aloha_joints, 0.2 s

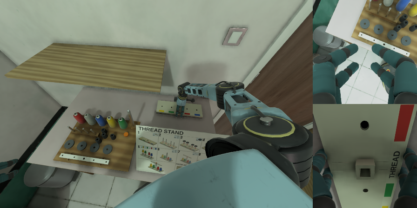R joints 53 51 -88 51 -92 54 39, 476 -453 16, 0 0 -100, -79 62 0, 112, tips 19 -66 130, 19 67 129, -19 67 129, -19 -66 130. L joints -18 49 29 130 -119 87 -89, 424 371 302, 48 -13 -87, -26 -97 0, 21, tips 19 19 131, 19 -19 131, -19 -19 131, -19 19 131. Torso joints 845. Base. Head -30 52. Camera 118 -38 738, 53 -31 -79, -50 -87 0
[-0.313, 0.859, 0.505, 2.270, -2.079, 1.522, -1.559, 0.19, 0.019, 0.019, 0.131, 0.019, -0.019, 0.131, -0.019, -0.019, 0.131, -0.019, 0.019, 0.131, 0.923, 0.883, -1.541, 0.899, -1.602, 0.942, 0.683, 1.00, 0.019, -0.066, 0.130, 0.019, 0.067, 0.129, -0.019, 0.067, 0.129, -0.019, -0.066, 0.130, 0.845, 0.000, 0.000, 0.000, -0.525, 0.907]

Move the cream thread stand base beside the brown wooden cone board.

[-0.312, 0.860, 0.504, 2.270, -2.079, 1.522, -1.558, 0.19, 0.019, 0.019, 0.131, 0.019, -0.019, 0.131, -0.019, -0.019, 0.131, -0.019, 0.019, 0.131, 0.923, 0.882, -1.541, 0.898, -1.602, 0.943, 0.683, 0.88, 0.019, -0.034, 0.136, 0.019, 0.015, 0.133, -0.019, 0.015, 0.133, -0.019, -0.016, 0.134, 0.845, 0.000, 0.000, 0.000, -0.524, 0.907]
